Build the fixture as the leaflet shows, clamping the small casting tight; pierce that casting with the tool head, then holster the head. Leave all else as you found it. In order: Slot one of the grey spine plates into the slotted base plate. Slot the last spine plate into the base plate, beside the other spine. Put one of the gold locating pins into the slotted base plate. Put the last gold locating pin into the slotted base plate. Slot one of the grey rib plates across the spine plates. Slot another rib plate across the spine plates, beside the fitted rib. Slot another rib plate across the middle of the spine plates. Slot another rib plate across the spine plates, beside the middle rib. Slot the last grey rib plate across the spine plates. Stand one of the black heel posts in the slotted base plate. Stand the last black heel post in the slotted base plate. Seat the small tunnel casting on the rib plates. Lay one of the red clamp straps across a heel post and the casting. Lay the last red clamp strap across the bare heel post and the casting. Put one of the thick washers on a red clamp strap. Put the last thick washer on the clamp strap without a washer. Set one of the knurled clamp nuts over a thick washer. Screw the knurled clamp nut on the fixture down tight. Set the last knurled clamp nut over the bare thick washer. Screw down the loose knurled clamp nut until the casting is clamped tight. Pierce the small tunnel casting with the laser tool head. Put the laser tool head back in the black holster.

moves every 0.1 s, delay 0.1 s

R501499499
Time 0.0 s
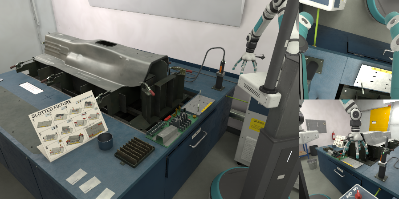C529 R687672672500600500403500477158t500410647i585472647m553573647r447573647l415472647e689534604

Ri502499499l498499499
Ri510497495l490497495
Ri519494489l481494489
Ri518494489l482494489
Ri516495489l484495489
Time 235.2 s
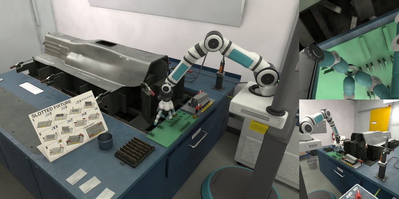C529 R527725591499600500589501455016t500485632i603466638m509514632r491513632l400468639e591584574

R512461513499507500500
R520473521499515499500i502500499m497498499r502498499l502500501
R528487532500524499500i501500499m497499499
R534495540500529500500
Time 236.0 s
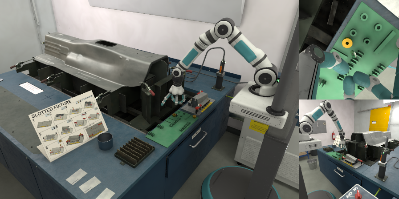C529 R550713619499600499541500409010t500487631i601467638m508511631r492511630l403469641e607571587

R539500544500531500500t500502502m499498502r501498502
R538500544501531500500t500503502m498498502
R538500544501531500500t500504501m497496501r503496501
R539500544500530500500t500505500m497496500r503496500
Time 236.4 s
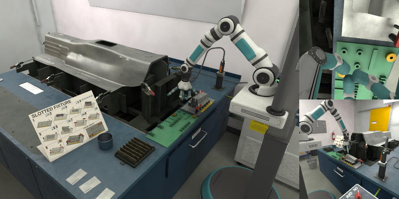C529 R567714638498600500495500400006t500490633i612464630m507509633r493509633l388463630e615570597

R533499537500525500500t500505500m496495500r504496500
R518499519501514499500t500505500m495494501r505495501
Rt500502498i500500501m497498497r503498497l501500501
Rt500503497i497501503m496497496r504497496l504501504
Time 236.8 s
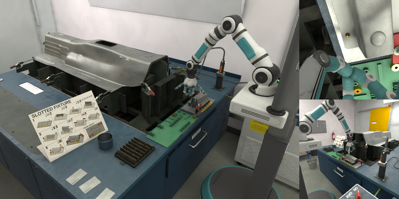C529 R575714648499600501472500404000t500494634i612463629m506506636r494506635l387463629e619570602

R500500499500499500500t500504497i495502504m496497496r504497496l505502504
Ri494502505l504502504
R501499500i494502505l503501503
R501499500t500503498l504501503
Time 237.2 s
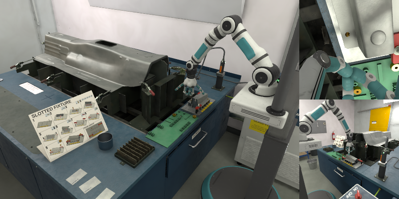C529 R575714648499600500472500404000t500495633i607465634m506506635r494506634l392465633e619570602

R499499497500497500500t500501498i499500501m497498497r503498497l503501502
R496500492500493500500t500496499i504499497m500502498r500503498l498499498
R491500484500485500500t500490500i507498494m504507498r496507499l493498494
R485500475500475500500t500490500i507498494m504508498r496508499l493498494
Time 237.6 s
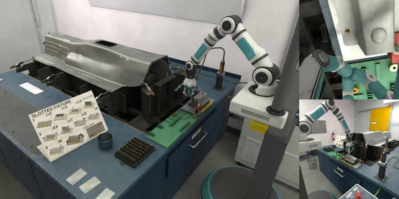C529 R574714646499600500480500402002t500492632i607465634m507507634r493507633l393465635e619570601

R479499466500466500500
R474499460500460500500
R473500456500457500500r500501500
R473501455500456500500
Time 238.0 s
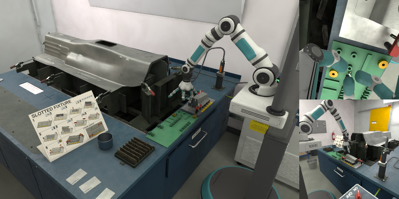C529 R564714630499600500532500405018t500483633i612464630m510514632r490514633l388464630e614569595

R476503461500461500500
R482508470500468500500
R489517481499480500500
R495525491499492500500
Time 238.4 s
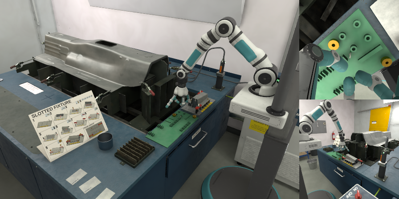C529 R554718614500600500578500437018t500483633i612464630m510514632r490514633l388464630e605572586

R499525498
R501518500
R501509500
R501503500
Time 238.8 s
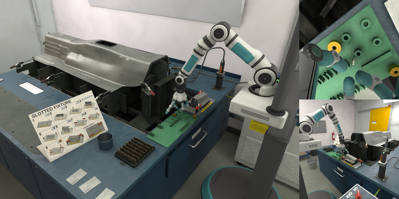C529 R553727614500600500578499438018t500483633i612464630m510514632r490514633l388464630e601577588

hold
hold
R501499500500501500500
R501498500500507500500t500501500
